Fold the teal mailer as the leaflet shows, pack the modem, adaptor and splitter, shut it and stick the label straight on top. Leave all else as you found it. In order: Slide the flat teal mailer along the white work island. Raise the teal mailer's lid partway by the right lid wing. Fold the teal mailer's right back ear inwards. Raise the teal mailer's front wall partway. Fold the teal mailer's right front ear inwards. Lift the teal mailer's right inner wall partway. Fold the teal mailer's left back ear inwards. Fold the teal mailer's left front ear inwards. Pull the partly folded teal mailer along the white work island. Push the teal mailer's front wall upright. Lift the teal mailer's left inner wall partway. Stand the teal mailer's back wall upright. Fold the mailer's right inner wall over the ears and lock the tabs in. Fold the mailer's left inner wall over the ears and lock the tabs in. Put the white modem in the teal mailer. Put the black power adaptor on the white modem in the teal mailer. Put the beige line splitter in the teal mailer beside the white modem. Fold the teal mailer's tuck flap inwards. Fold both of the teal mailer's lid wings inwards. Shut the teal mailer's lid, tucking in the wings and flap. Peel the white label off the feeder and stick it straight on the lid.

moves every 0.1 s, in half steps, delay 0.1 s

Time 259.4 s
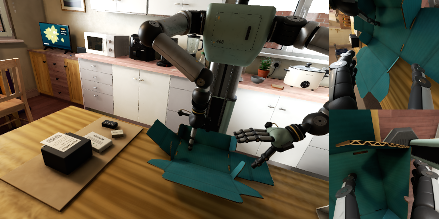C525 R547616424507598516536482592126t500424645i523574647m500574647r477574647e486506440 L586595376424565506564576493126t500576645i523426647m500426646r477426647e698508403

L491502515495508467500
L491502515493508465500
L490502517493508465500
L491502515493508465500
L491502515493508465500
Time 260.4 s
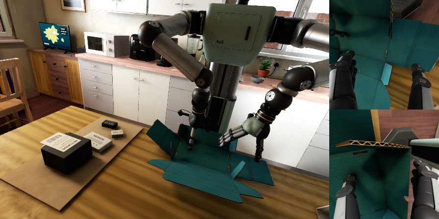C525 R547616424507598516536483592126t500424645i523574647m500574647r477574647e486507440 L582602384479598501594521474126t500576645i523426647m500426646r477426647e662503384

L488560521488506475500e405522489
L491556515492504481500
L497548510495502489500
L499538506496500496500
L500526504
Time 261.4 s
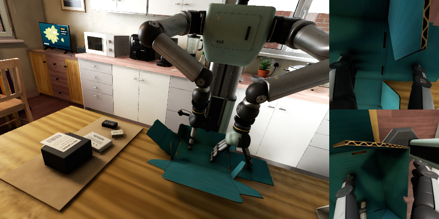C525 R548617426507598516536483592126t500423644i523574647m500574647r477574647e486507440 L580619388496600494595502469126t500577644i523424646m500426646r477426647e646510384

R514508546508504499500t500512505e502512502 L512512539500504498500t500497501
R516510546508504499500t500513505e502512502 L514512540500506498500
R514510544508504497500e500514504 L515512538i500505502
R511508537508504497500 L511512533500504498500t500496502
R507508529 L510512525i500507503
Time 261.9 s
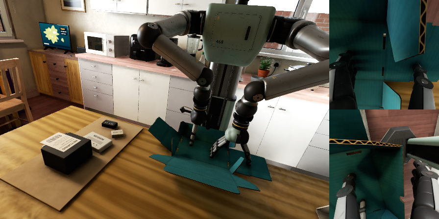C525 R551616435507598516540483590126t500423645i523574647m500574647r477574647e485509441 L582619396496600493594502466126t500578644i523423645m500426646r477426647e647511384

R506510521t500513504 L508512517
L507512511t500495503i500508503m500501501
R501510510 L505512507500502498500
Lt500494503i500509504
hold
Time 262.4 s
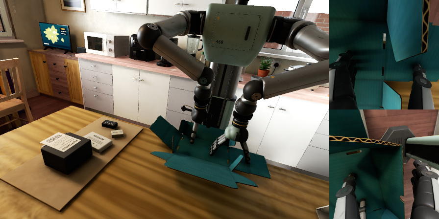C525 R552616437507599515540483590126t500426645i523574647m500574647r477574647e485509441 L583619398496600493594501465126t500577645i523423645m500426647r477426647e647511384

Lt500494502i500510504
R497510508504498498500 L505514507
R494508503498494502500t500509504 Lt500494502i500511504
R490508499489488505500t500508503 L505516507i500512504
R486504495481486508500 L505518507
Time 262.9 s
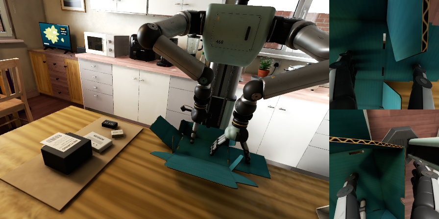C525 R551617436504599509536490593125t500431648i523574647m500574647r477574647e485509441 L583619398496600493594502465126t500577644i523423646m500426647r477426647e647511384

R487502487481490508500t500502501 Lt500493503i500513504
R490498479485496505500t500495499 Lt500492503
R493494473496498500500t500492497 Li500514504m500501500
R491490471506500499500t500493497 Lt500491503
R491488471510500497500r500499500 Li500515505
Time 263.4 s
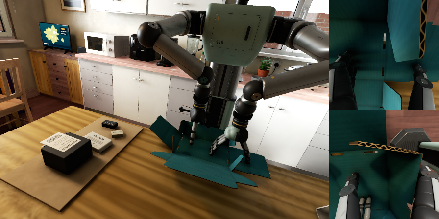C525 R548616430501600501532499595126t500427646i523575646m500574647r477575647e485507441 L583619398496600493594502465126t500578644i523424645m500426647r477426647e647511384

R491492469510500497500t500497499i500499500 Lt500492504i500510504
R491496471508500497500t500498499r500498500 Lt500493503i500504502m500502501r500502500
R492498475508502497500 Lt500490504m500504502r500504501
R495502485510502497500 L505518507t500489504m500505502r500504501
R498506496510500497500 Lt500490504
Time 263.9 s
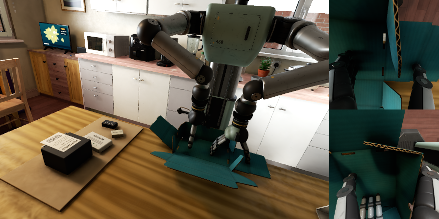C525 R545615424504599511532489594126t500424645i523574646m500575646r477574646e485505440 L583619398496600493594501465126t500577644i523423645m500425646r477428647e647511384

R502508502510500497500i500499501
R502510502510500497500m500498501 Lt500491504m500505502
R502512504510500497500 Li500504502
R502512504508500497500 L505516507t500492503m500504501
R500512504508500497500i500497501 L505502507t500493502i500503501r500501500
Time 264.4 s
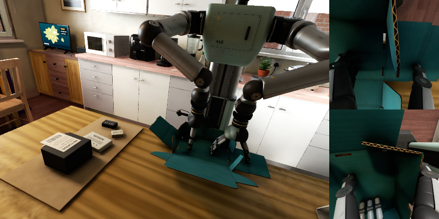C525 R546616425506598519531480593126t500422644i523575646m500574647r477574646e486506440 L583619398496600493594501465126t500577645i523422645m500425646r477429647e647511384

R500514502t500502501 L503480506t500494502m500503501
Rm500498500 L502456502r500499500e505468492
Rt500503501r500501500 L500438498t500504499i500501501m500498500r500496499
Rt500503501 L505440492505498509500i500501501r500497499
Rt500504502 L510448483508496517500
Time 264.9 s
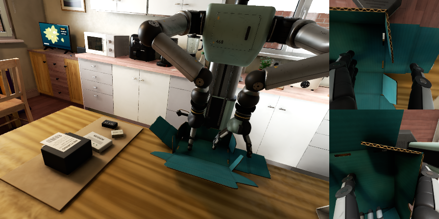C525 R546616425507598518531481593126t500423644i523574647m500573647r477575646e486506440 L584607398494600495594504465126t500575645i523425646m500426647r477427647e651504383

Rr500499500 L513456471512496525500
Rm500500501r500498501 L515460465515494530500
Rt500504502m500501501 L516460461515492532500
Rt500505502 L516462463515492534500
L514462463515494534500
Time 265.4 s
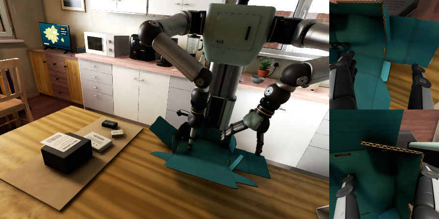C525 R546616425506598518532481593126t500423644i523574647m500576646r477574647e486506440 L587596388467594506591533473126t500576645i523426647m500426647r477426646e679500389

L513466465515492534500
Rm500497501 L509478469511490533500
L504494474507488533500
Rt500506503m500496501 L500506480507486533500
L496510480505484533500e533518529
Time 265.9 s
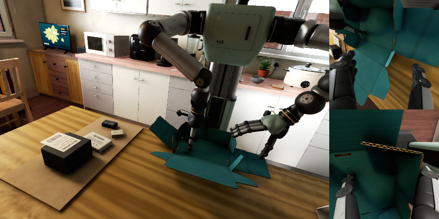C525 R546616425506598518532481593126t500423644i523574647m500574647r477574647e486506440 L589591380439579510578562486126t500576645i523426647m500426647r477426646e696503400

L496512482503484532500e528518527
L496514482503484532500
Rt500506502m500499500 L499514486503486528500
Ri500499501 L499508488502490522500
L499504494501494514500
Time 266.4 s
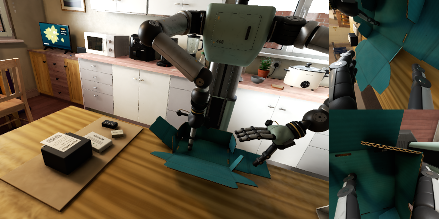C525 R546616425506598518532481593126t500424645i523574647m500573647r477574647e486506440 L588594375419559503559581497126t500576645i523426647m500426647r477426646e701508406

hold
L498500500
Rt500507502m500501500
L498500502
L492500503500502500500
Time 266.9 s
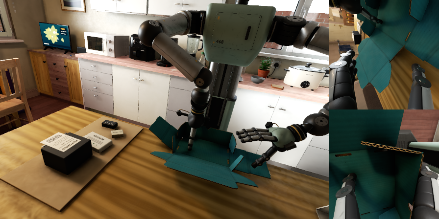C525 R546616425506598518532481593126t500424644i523575646m500574646r477574647e486506440 L588594375418557502557582498126t500576645i523426647m500426647r477426646e701509406

Rt500507503i500497501r500498501 L483502506500506500500
L471502513500510500500
L458500520500514500500
L447492529500514500500
L442484537500510502500
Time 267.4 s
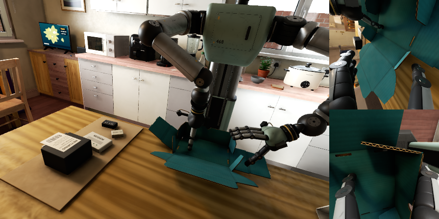C525 R546616425506598518532481593126t500424644i523574647m500574646r477574647e486506440 L579594379418557510556582492126t500576645i523426647m500426647r477426646e696511402

Rt500508503r500498500 L434486536501506506500e470512481
L431494530503502510500e462522480
Ri500498500r500499500 L432508518503500514500t500499500e457534484
Rt500508504m500499501 L439524504501500514500
L460522500501500510500
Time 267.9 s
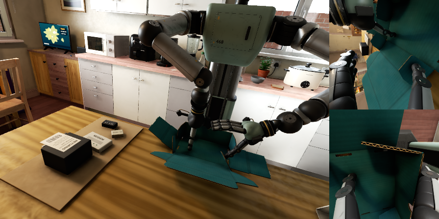C525 R546616425506598517532481593126t500424645i523573647m500575646r477573647e486506440 L562594386414549513548587492126t500576645i523426647m500426647r477426646e685518398

Rm500498501 L488506499
Rr500501500 L524488500498498496500
Ri500501500 L554474499497500488500
Rt500507502 L577478495497500486500
L591490493499500488500
